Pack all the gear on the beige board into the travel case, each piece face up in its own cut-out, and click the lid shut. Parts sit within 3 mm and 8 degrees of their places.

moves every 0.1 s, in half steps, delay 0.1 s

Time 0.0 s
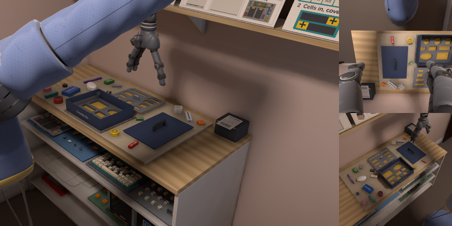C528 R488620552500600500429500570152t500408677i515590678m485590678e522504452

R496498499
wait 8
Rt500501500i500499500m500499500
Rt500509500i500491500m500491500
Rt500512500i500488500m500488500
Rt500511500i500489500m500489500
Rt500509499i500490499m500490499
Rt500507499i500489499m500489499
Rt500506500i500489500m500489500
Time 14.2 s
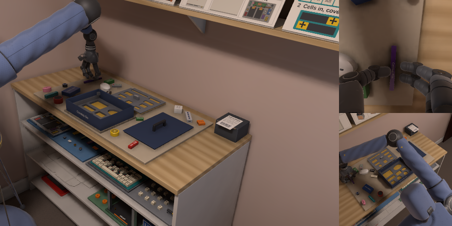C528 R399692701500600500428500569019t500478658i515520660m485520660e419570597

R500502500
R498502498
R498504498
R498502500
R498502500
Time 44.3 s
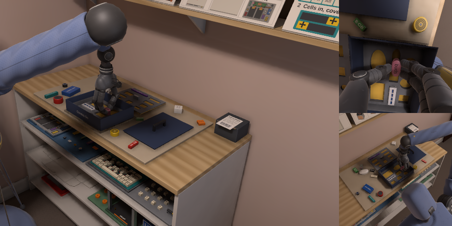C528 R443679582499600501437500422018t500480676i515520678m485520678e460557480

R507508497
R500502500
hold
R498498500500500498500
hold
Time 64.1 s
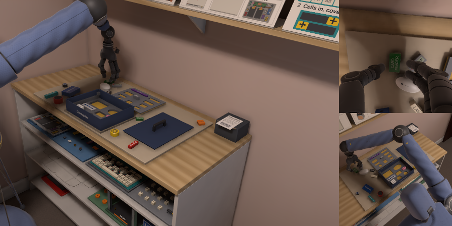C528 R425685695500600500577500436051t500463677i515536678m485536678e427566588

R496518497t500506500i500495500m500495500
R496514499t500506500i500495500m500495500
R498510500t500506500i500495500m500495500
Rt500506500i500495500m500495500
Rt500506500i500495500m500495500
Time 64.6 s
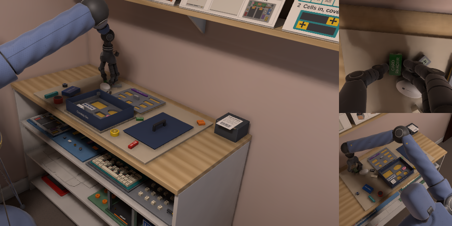C528 R425689694500600500577500436034t500472677i515529678m485529678e428569588

Rt500506500i500495500m500495500
Rt500501500i500495500m500500499
Rt500506498i500496499m500496499
Rt500512495i500492497m500491497
Rt500517493i500488495m500487496
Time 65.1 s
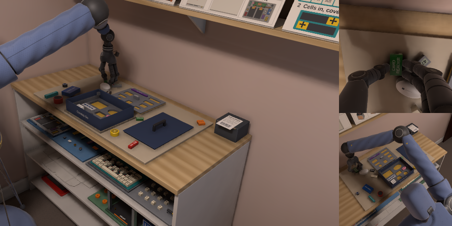C528 R425689694500600501577500436028t500475677i515525679m485527678e428569588

Ri500488496
R496496499m500487496
R498486500
R498472500
R499458494500502500500
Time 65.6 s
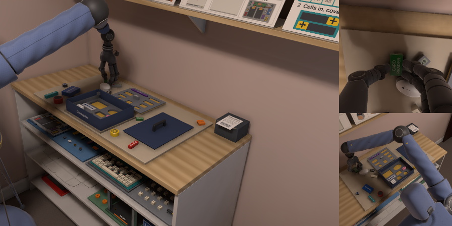C528 R425687694500600501577500436026t500477676i515525678m485526678e428569587

R499450482500508500500
R500454458498520500500
R502464434498532500500
R507472404500542500500
R508474386500552500500
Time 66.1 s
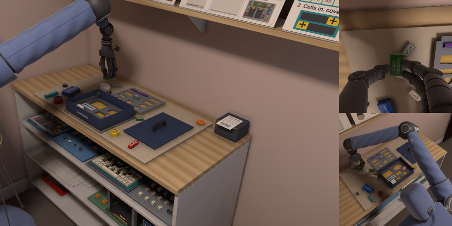C528 R425677684501600501564500424026t500477676i515525678m485526678e432562579

R509474376498556502500e561482396
R507474376498556502500e542464397
R505474377498556502500e541470395
R505478377498558502500e545488394
R509486376498558502500e539490395
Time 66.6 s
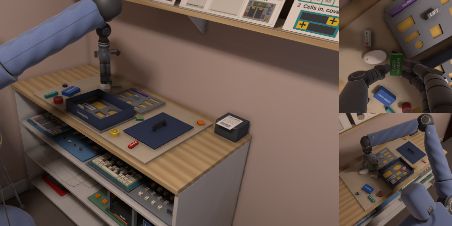C528 R427671652501600501519501402026t500477676i515525678m485526678e447555550

R509492374498558502500e524476394
R507496376496558501500e522484394
R507500376496556501500e529504393
R509512376498558500500e535522390
R509524378498556500500e535530392
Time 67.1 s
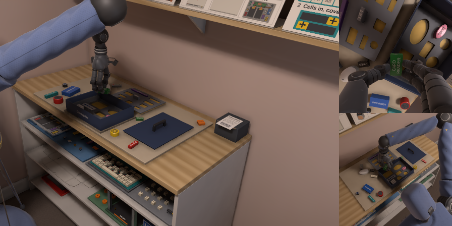C528 R430670619501600501468501405026t500477676i515525678m485526678e455552520

R505538387498552502500e529536405
R505542404498544502500
R502540434496532501500
R500536458496520499500
R498524484498508500500
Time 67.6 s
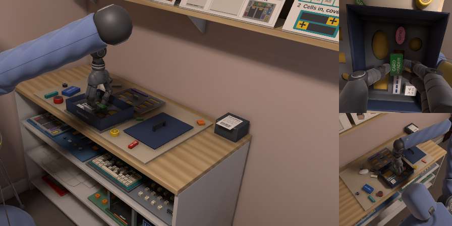C528 R431680594500600500434500425026t500477676i515525678m485526678e462560496

R497510493
R498500500
R498498500
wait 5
R498498502
R496500501t500515495i500487496
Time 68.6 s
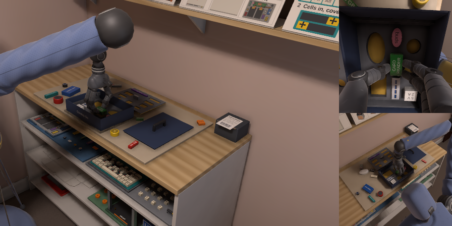C528 R432683593500600500432500426026t500477676i515525678m485526678e463562495

R496504501
R496506501
R498506502
R498506502
R498506500
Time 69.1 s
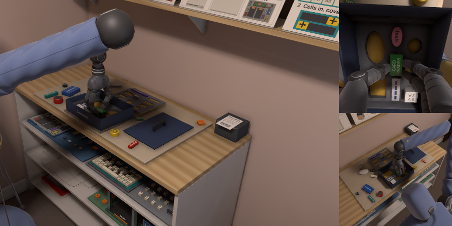C528 R431685593500600500432500426026t500477676i515525678m485526678e464563496

hold
R496500499
R496498501
hold
hold
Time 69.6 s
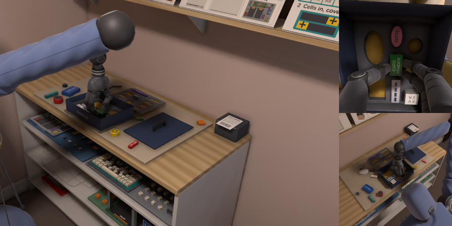C528 R431686593500600500432500426026t500477676i515525678m485526678e464564496

hold
Rt500508497i500493498m500493498
Rt500499500i500499500m500499500
Rt500498500i500502500m500502500
Rt500498500i500503500m500503500
Rt500498500i500504500m500504500
hold
Rt500497500i500501500m500501500
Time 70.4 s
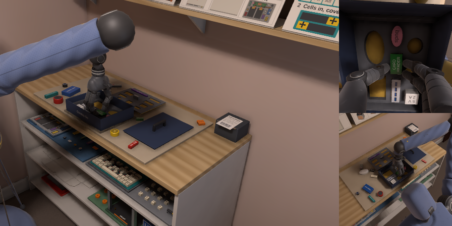C528 R431686593500600500432500426033t500473677i515529678m485529678e464564496

Rt500497500m500499500
hold
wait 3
R498492500t500491500i500508500m500508500
R496486501t500483500i500516500m500516500
R491480509t500476500i500524500m500524500
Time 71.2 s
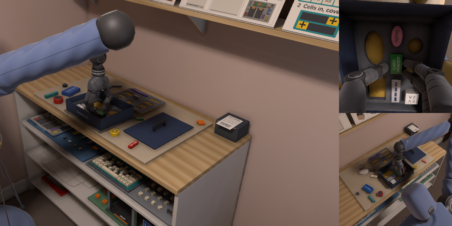C528 R431686593500600500432500426039t500468677i515530678m485530678e464564496

R483476518500498498500t500474500i500527500m500527500e492482515
R473472530500496500500t500475500i500526500m500527500e489478529
R464472539500494500500t500482500e488480539
R458472546500492500500e489482547
R456472548500492500500e486484550
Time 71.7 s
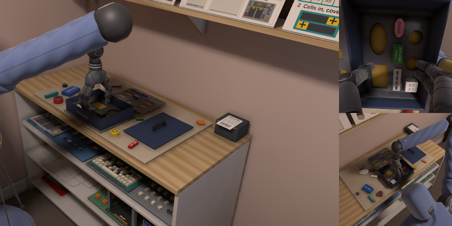C528 R427680599501600500434500425111t500433677i515566679m485566679e461559502

R456472550500494500500e486482552
R456474552500494500500e484484552
R456472552500492500500e484484552
R454476550500492500500e484488552
R456482550502492500500e484490552
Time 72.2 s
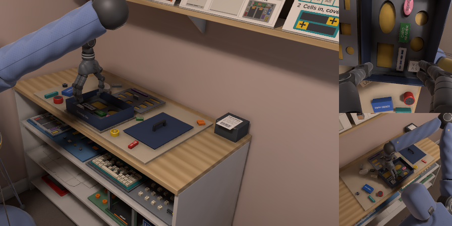C528 R416673612501600500439500420118t500429677i515569679m485569678e456553517

R456492550500492500500e486496554
R456496550500492500500e483498556
R454498552500494500500e483502558
R454502552502494500500e483504558
R454508550502492500500e483506558
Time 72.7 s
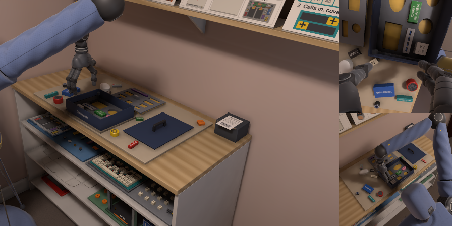C528 R405671625501600500445500417118t500429677i515569679m485569678e451551533

R456510550500492500500
R456514550500492502500
R456516552502494500500
R456518550502494500500
R454516550502492500500e475512559
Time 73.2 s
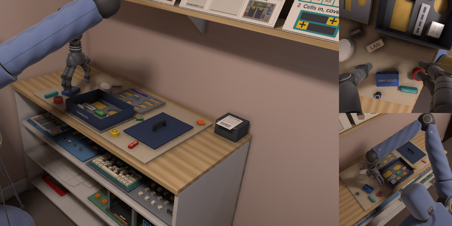C528 R394675639501600500451500413118t500429677i515569679m485569678e445553550

R456516548500492500500
R459516544500494500500
R464518539502494500500
R475516529502496500500
R485514516
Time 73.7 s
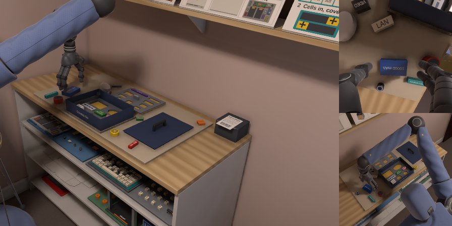C528 R383680651500600500456500410118t500429677i515569679m485569678e439556565

R491508507
hold
hold
R498500500
hold
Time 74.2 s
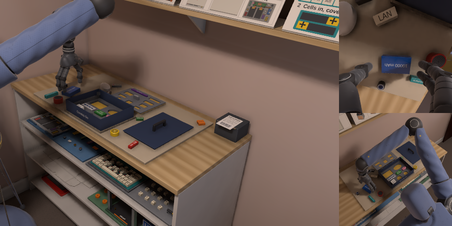C528 R381682653500600500457500410118t500429677i515569679m485569678e438557568

hold
hold
R496500501t500506500i500496500m500496500
R496506501500498500500
R496512499m500496500
R494516499i500496500m500495500
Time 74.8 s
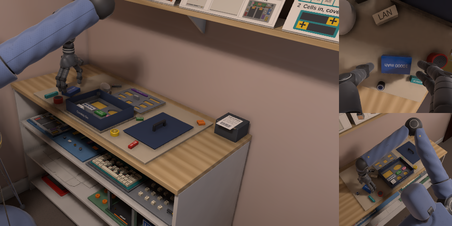C528 R381683653500600500457500410110t500434677i515566678m485566678e438558568

R494518499
R496518499t500501500i500496500m500495500
R498514500t500502500i500496500m500495500
R498510500t500503500i500496500m500495500
Rt500504500i500496500m500495500
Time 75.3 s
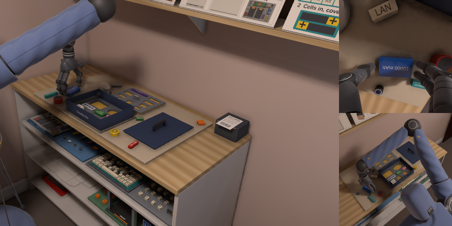C528 R381688653500600500457500409102t500436677i515561678m485560678e439561570

Ri500496500m500495500
Rt500503500i500496500m500495500
Rt500503500i500496500m500495500
Rt500504500i500496500m500499500
Rt500504500i500495500m500501500
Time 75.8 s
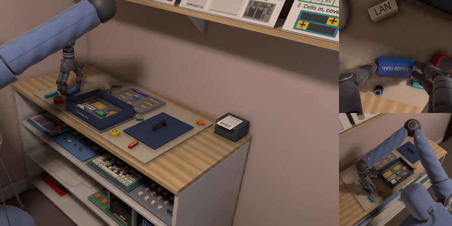C528 R381688653500600500458500409093t500440677i515556678m485555678e439561570

Rt500504500m500501500
Rt500503500i500501500
Rt500499500
Rt500504500i500495500m500495500
Rt500511499i500490499m500490499
Rt500516498i500486499m500487499
hold
Rt500517498i500485499m500486499
hold
R498496500
R498486500e496490497
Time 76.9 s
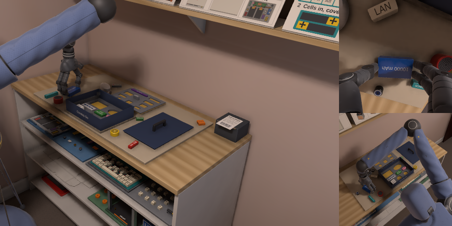C528 R381688653500600500457500409084t500445676i515552678m485553678e439562570

R498474500500498500500e495482491
R507458493500492500500
R521446483500482500500
R544440464500466500500
R563442447500452500500
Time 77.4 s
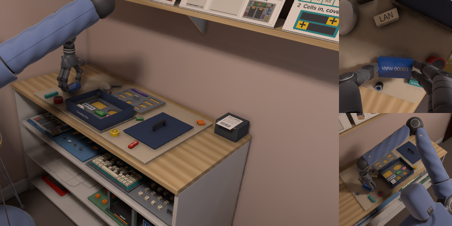C528 R383681651500600500463500407084t500445676i515552678m485552678e439556565

R583448434500440500500e526454399
R593456425500430500500e525458391
R597472422500426500500e527470391
R597488422498426500500
R595496424498428498500
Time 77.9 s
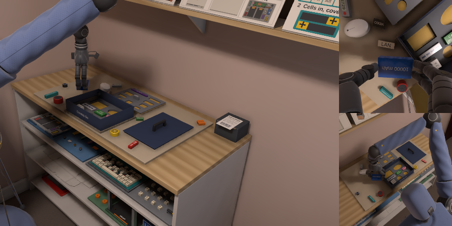C528 R405669634499600501519501402084t500445676i515552678m485552678e445545538

R593500425500430498500
R581508434500438498500e520502422
R563522449498452500500e516506448
R539540470498468500500e516518478
R519552485498482498500e518528499
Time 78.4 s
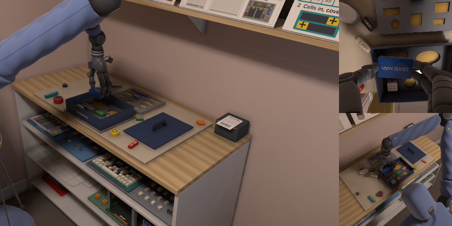C528 R427672615499600501569501428084t500445676i515552678m485552678e451544516

R507548493e517528509
R500532498e513520508
R496514499e508512503
R496502499e504506499
Re502504498
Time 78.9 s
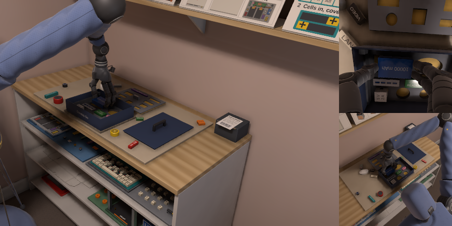C528 R431683613500600500575500434084t500445676i515552678m485552678e454549517

hold
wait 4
R496498499
R496500499
R496502499502500500500
R498502500
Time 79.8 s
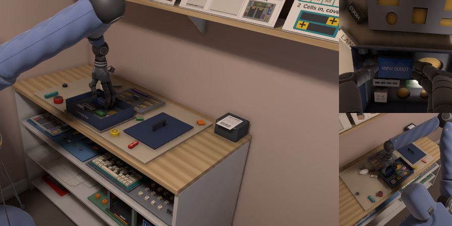C528 R430683613500600500575500434084t500445676i515552678m485552678e454550517

R498502500
R498502500
hold
R498498500
hold
hold
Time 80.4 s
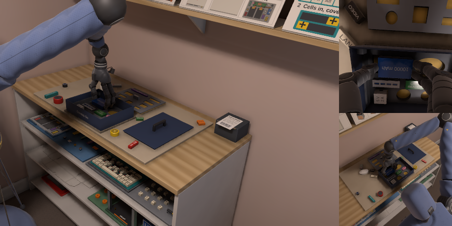C528 R430684613500600501575500434084t500445676i515552678m485552678e455550516

R498500500t500509500i500493500m500493500
Rt500501500i500500501m500500501
Rt500499500i500502500m500502500
Rt500498500i500503500m500503500
Rt500497500i500503500m500503500
Ri500502500m500502500
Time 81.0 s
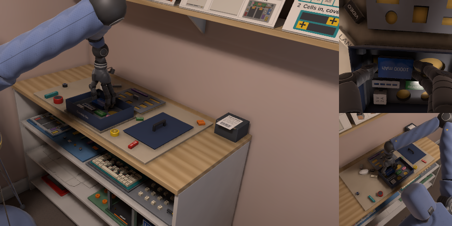C528 R430685613500600501575500434089t500443677i515555678m485555678e455551517

Rt500499500
hold
R498494500503502505500
R500488498512502514500
R505484495523500524500e532534400
R507482491529500533500e534546374
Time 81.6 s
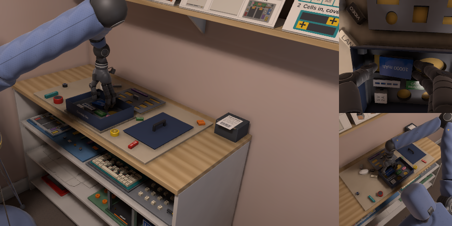C528 R430684613496600504574506433092t500442677i515556679m485556678e457553511

R510482489531500535500
R509484491527500533500
R507486495524500526500
R502492498514500516500
hold
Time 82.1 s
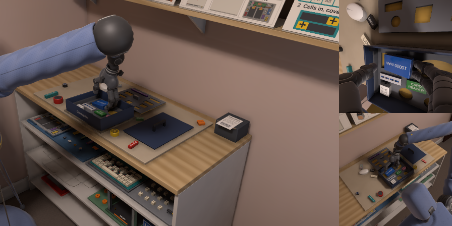C528 R432680611470591527568541439092t500442677i515556679m485556678e464567482

R496496501
hold
hold
hold
R496498501502500500500
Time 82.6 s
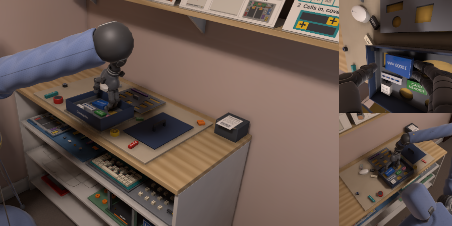C528 R432680611467590529567544440092t500442677i515556679m485556678e465569479

R493498503
R491496505
R489496506
R489498508
R489498508
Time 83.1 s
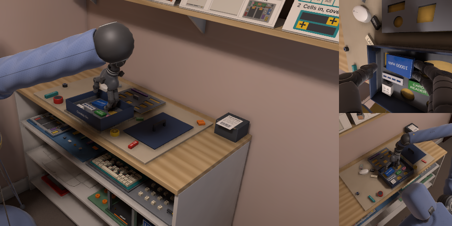C528 R431680612467590530567545440092t500442677i515556678m485557678e465569480

R491496509
R491496507
R489498506
R489498506
R491498507
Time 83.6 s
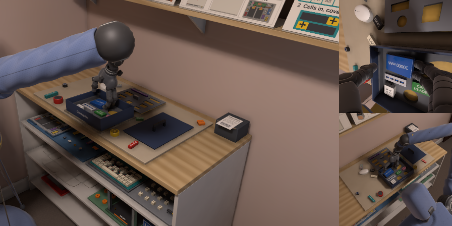C528 R429680614467590530567545440092t500442677i515557678m485557678e465569482

R491498507
R493496505
R498492500
R501488496e497494491
R500486498
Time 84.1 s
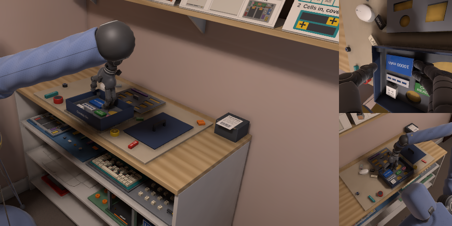C528 R428679615467590530567545440092t500442677i515556678m485557678e465569483

R498486500
R498488500500498500500
R498486500
R498486502
R498486502
